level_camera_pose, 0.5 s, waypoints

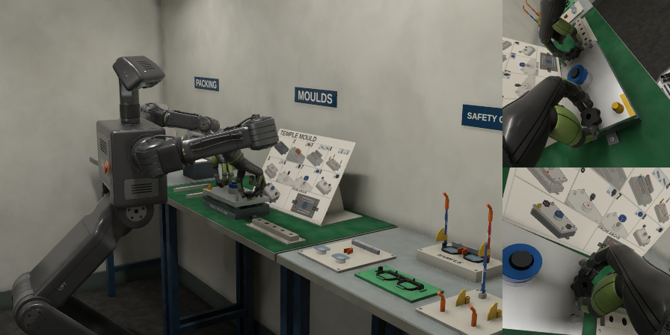R -5 518 2050, 0 100 3, 95 -1 33, 31, tips 11 20 124, 24 66 125, 5 65 124, -10 43 56, -22 42 51. L -114 512 2219, -1 100 -1, -60 1 80, 31, tips 15 -23 124, 23 -69 125, 6 -69 125, -10 -43 56, -22 -42 51. Base. Camera 600, 0 20 98, 100 1 0
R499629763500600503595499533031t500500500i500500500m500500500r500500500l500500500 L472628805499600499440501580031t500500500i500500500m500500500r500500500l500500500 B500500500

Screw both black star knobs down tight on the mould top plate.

R498629764500600502580502440015t505519496i499493498m501494498l501499501 L472628805500600498533501594016t501482495i500508498m500506498
